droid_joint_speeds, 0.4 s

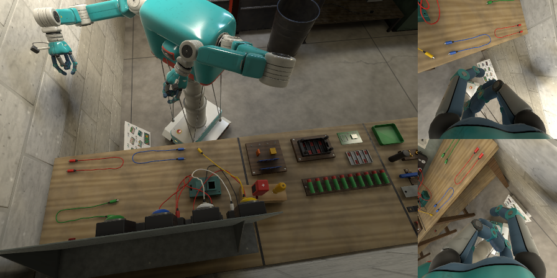R joints 53 62 -17 105 -95 88 1, 518 -278 1106, 43 42 -80, -57 -56 -60, 0, tips 0 22 80, 15 0 123, 0 -7 98, -15 0 123. L joints 121 84 -86 143 -90 67 71, 375 194 1149, 57 -19 -80, 76 -25 60, 0, tips 0 -22 80, 15 0 123, 0 7 98, -15 0 123. Torso joints 442. Base. Camera 688 622 1860, -34 -24 -91, -60 80 1

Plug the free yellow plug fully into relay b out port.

[0.00, 0.00, 0.00, 0.02, -0.01, 0.00, 0.03, 1.00, 0.000, 0.000, 0.000, 0.000, 0.000, 0.000, 0.000, 0.000, 0.000, 0.000, 0.000, 0.000, 0.00, -0.01, 0.00, 0.00, 0.00, 0.00, 0.01, 1.00, 0.000, 0.000, 0.000, 0.000, 0.000, 0.000, 0.000, 0.000, 0.000, 0.000, 0.000, 0.000, 0.000, 0.199, -0.003, 0.589]
